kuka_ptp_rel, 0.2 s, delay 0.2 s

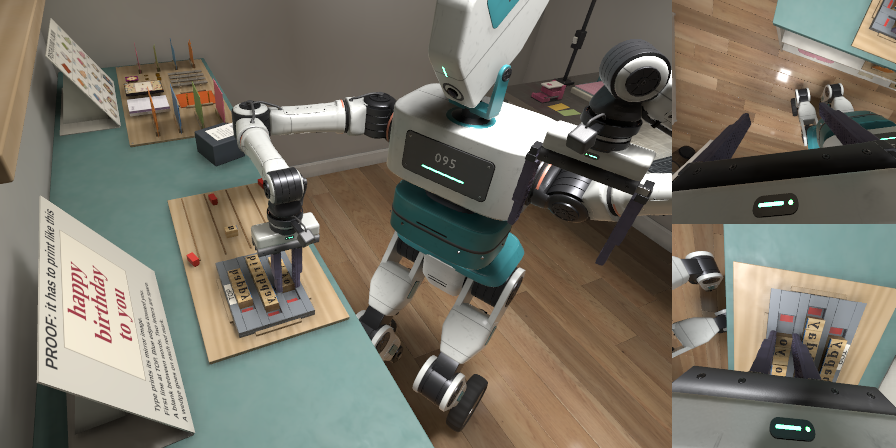R joints 90 41 -86 105 -89 94 0, 447 -170 44, 0 0 -100, 90 -44 0, 29. L joints 155 56 -104 109 -41 115 -120, 280 265 335, 0 0 -100, 0 -100 0, 128. Torso joints 258. Base. Camera 928 330 779, -61 -48 -63, -64 76 5

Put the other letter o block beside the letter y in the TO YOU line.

R: GRIP(43.8)
